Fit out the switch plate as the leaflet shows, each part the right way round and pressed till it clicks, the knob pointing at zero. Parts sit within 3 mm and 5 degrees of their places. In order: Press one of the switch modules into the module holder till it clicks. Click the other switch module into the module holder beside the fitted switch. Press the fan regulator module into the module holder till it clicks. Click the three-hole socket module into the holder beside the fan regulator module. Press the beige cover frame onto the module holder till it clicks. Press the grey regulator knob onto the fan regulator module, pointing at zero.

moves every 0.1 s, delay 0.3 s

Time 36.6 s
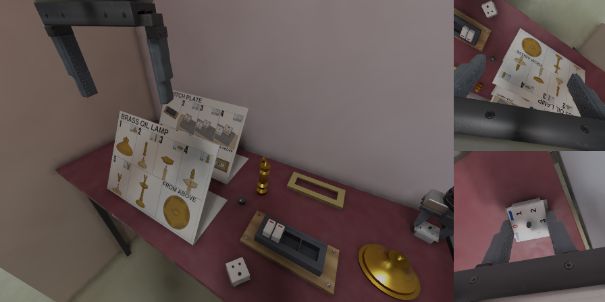C536 R648629328510599510570500428044e613553261 L465524315500600500402500521110e403484280 E512536

R480481502500505500500e512485489
R464479504500512500500
R450484506500519501500
R443488513500525500500
R443490518500528500500
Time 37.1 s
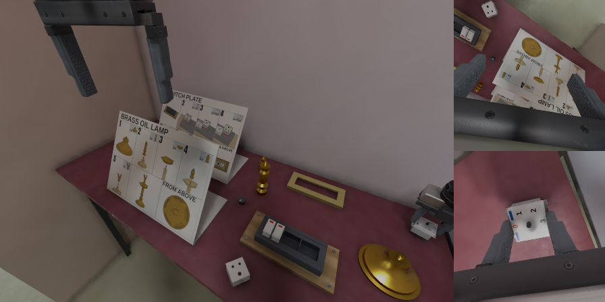C536 R640623329511599509563500423044e617548257 L465523315500600500402500521110e403484280 E512536

R446487526500529500500
R452483530500527501500
R459482527500522501500
R467484519500515500500
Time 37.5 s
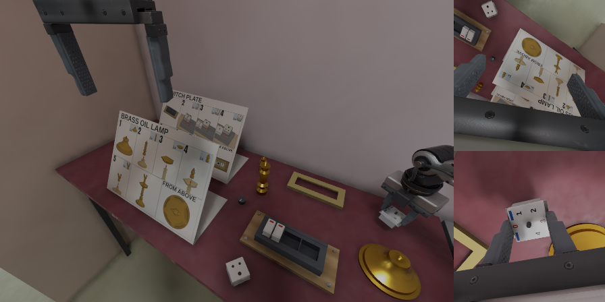C536 R616618337514599504529500404044e613546264 L465523315500600500402500521110e403484280 E512536

R481490510500508500500
hold
R500500500
R501500500
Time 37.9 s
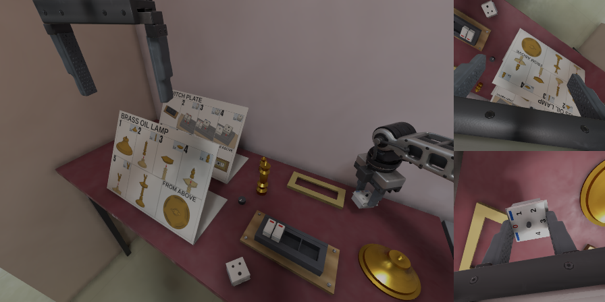C536 R602611345514599501506500400044e604545274 L465523315500600500402500521110e404484280 E512536

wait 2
B496500501
B485500507
B469500514
B455499520
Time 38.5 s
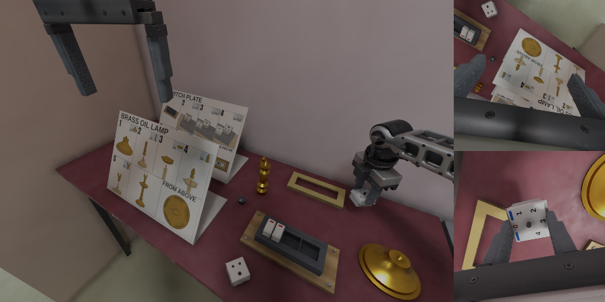C536 R602611345514599501506500400044e604545274 L465523315500600500402500521110e403484280 E512536

B446499523
R499499500 B444499525
L500500500 B449499523
B459499519
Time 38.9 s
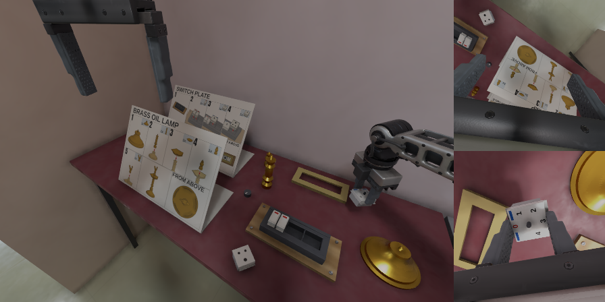C536 R602611345514599501506500400044e603545272 L465523315500600500402500521110e402484276 E512536

R502501500 B474499512
B490500505
hold
hold
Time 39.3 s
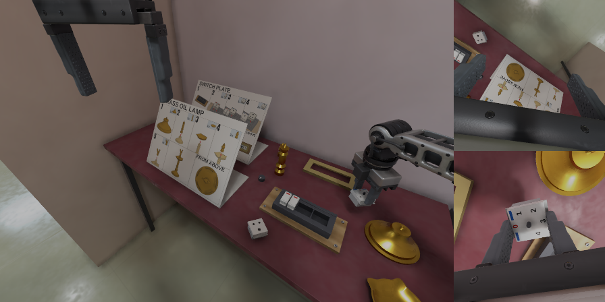C536 R602611346514599501506500400044e604545275 L465523315500600500402500521110e404484281 E512536

hold
hold
hold
hold
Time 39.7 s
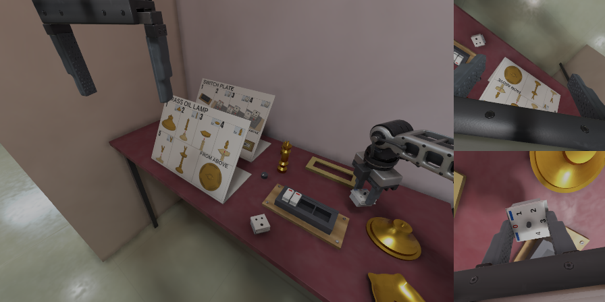C536 R602612345514599501506500400044e604545274 L464523315500600500402500521110e403484280 E512536

R490498500500504500500
R478496501500510500500
R464493502500517500500
R455492502500524500500
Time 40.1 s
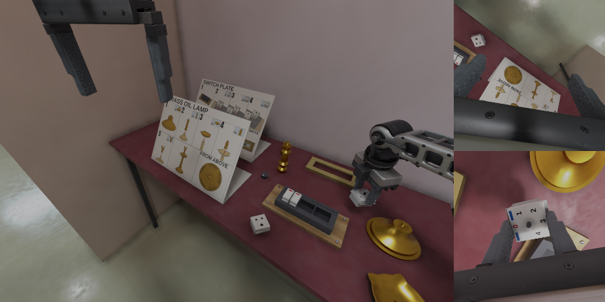C536 R601611345514599501504500400044e603545274 L464523315500600500402500521110e403484280 E512536

R450493502500529500500
R449495502500531500500
R451500502500529500500
R456506502499524500500
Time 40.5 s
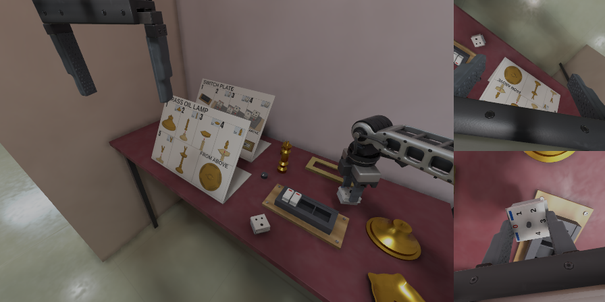C536 R583608346513599496472500404044e597545280 L464523315500600500402500521110e403484280 E512536

R470513501499516500500
R484516501500508500500
R495511500
hold
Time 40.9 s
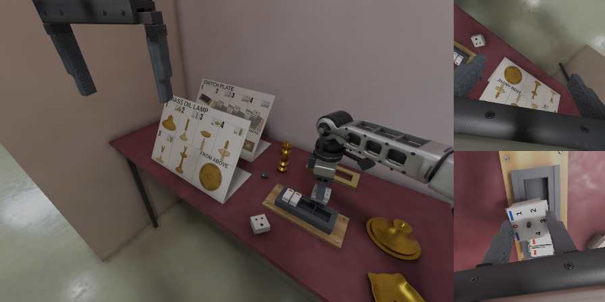C536 R566610347512599491442500418044e586547286 L464523315500600500402500521110e403484280 E512536

R500500500
hold
hold
R499501501500501500500
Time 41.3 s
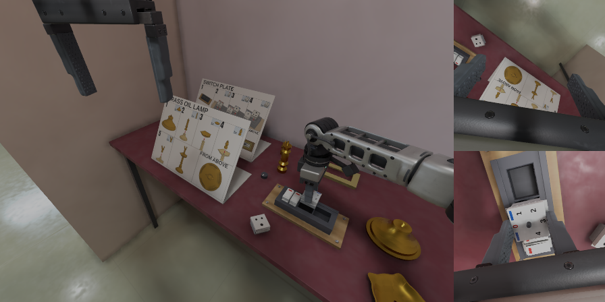C536 R564613347511599491439500421044e585548286 L464523315500600500402500521110e403484280 E512536

R498503502
R499506501
R500508500
R500510500
R500511500
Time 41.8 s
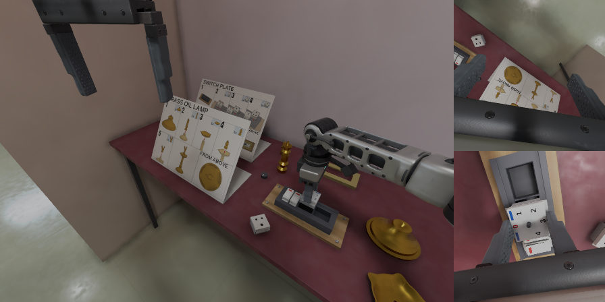C536 R563614347511599491438500422044e584549286 L464523315500600500402500521110e403484280 E512536

R500510500501500500500
R500508500
R500506500
R500506500
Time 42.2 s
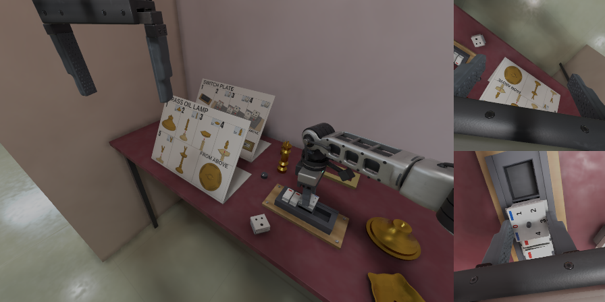C536 R564619347511599491438500421044e583551286 L464523315500600500402500521110e403484280 E512536

hold
hold
hold
hold
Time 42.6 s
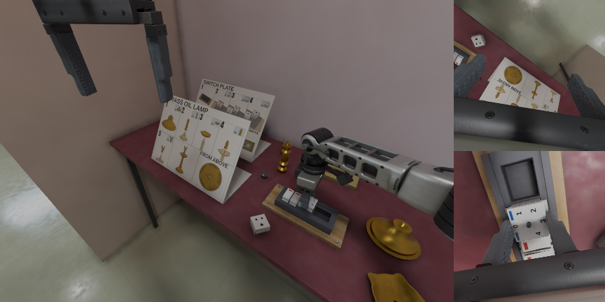C536 R564621347511599492438501421044e583552286 L464523315500600500402500521110e403484280 E512536

hold
hold
R500499501
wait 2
R500500500
hold
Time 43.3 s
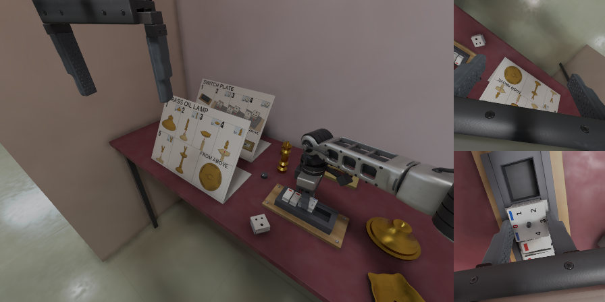C536 R564621348511599492438500422044e583552286 L464523315500600500402500521110e403484280 E512536

R500503500
R500507500
R500511500
R500511500
R500510500
R500513500
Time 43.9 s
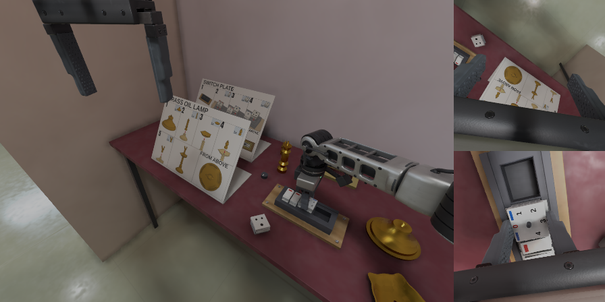C536 R564623348511599492438500422044e582553286 L464523315500600500402500521110e403484280 E512536

R500515500
R500514500500500500500
hold
hold
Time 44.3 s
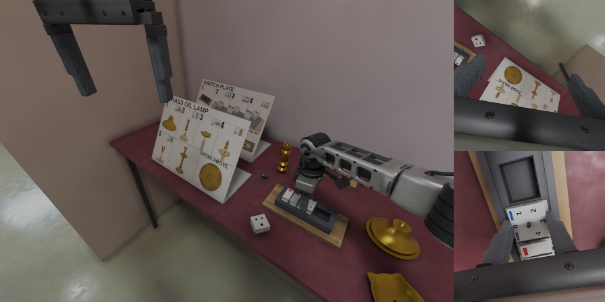C536 R564624348511599492438500421044e581554287 L464523315500600500402500521110e404484281 E512536

R500508500
R500503500
R500500500
R500498500
R500497500
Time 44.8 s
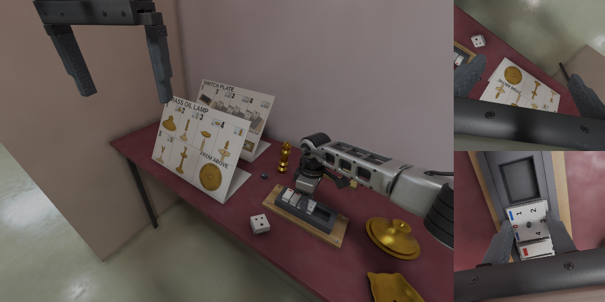C536 R564624348511599491438500421044e582554287 L464523315500600500402500521110e403484281 E512536

hold
hold
R500497500500500500513
hold
hold
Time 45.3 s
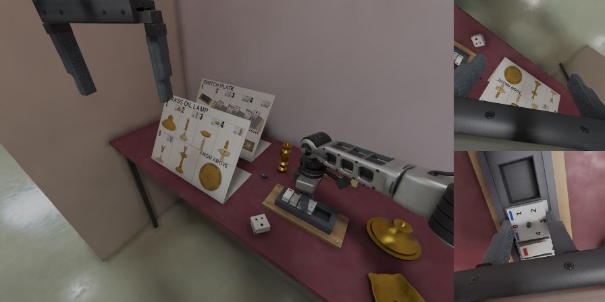C536 R564624347511599492438500421044e582553286 L464523315500600500402500521110e403484280 E512536

R500501500
hold
hold
hold
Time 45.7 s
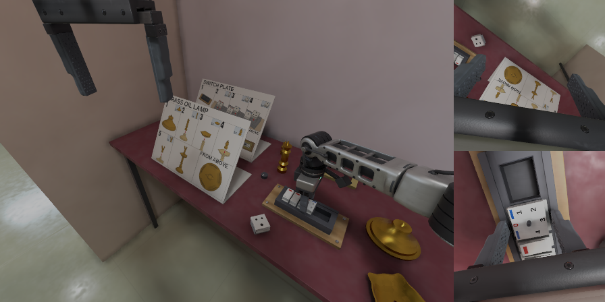C536 R564623348511599492438500421057e582553286 L464523315500600500402500521110e403484280 E512536

hold
hold
R500501500
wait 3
R498488499500498500500
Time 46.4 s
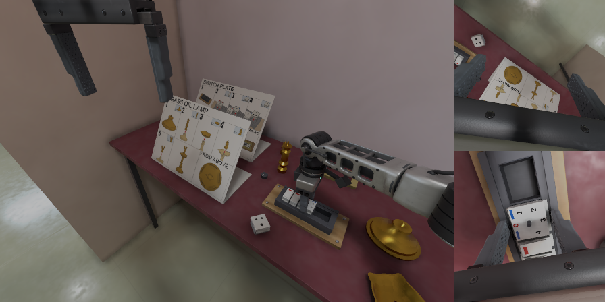C536 R564624348511599492438500421057e582553286 L464523315500600500402500521110e403484280 E512536

R493475498500494501511
R478468493501484502500
R461471487502473504500
R450480484502465505500
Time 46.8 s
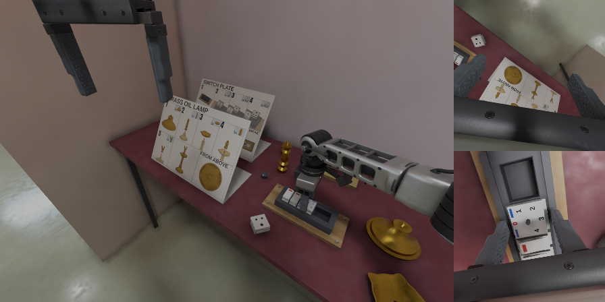C536 R562619347511599492441500419057e584551286 L464523315500600500402500521110e403484280 E512536

R446492482501462506500
R445505482500462506500
R449514482500466505500
R462519487500475504500
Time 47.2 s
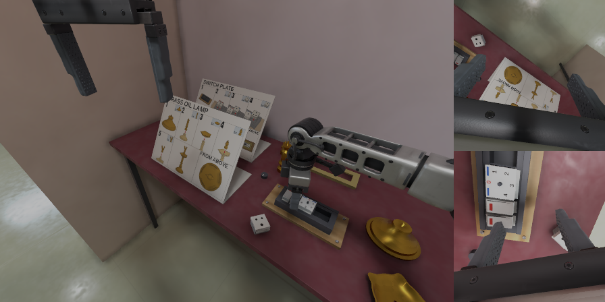C536 R540610340505600500491500400068e585548286 L464523315500600500402500521110e403484280 E512536

R478520492499484503500
R491513497
hold
R500500500500500500500
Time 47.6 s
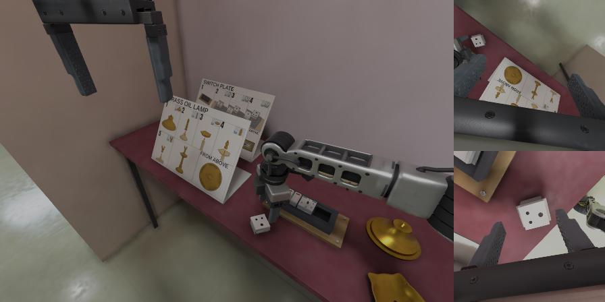C536 R527617335501600500523500403068e580552287 L464523315500600500402500521110e403484280 E512536

hold
R500501500
R499507499
R497513498
R496519497
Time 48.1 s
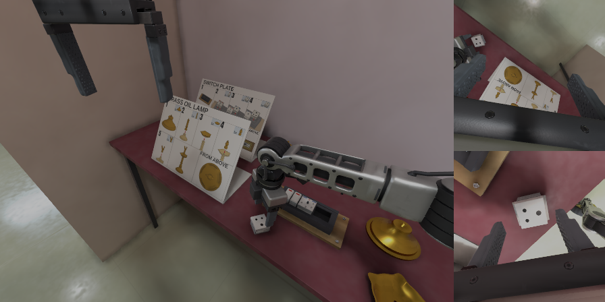C536 R526618335500600500525500403068e579553287 L464523315500600500402500521110e403484280 E512536

R496521498
R497519499
R499514499
R500507500
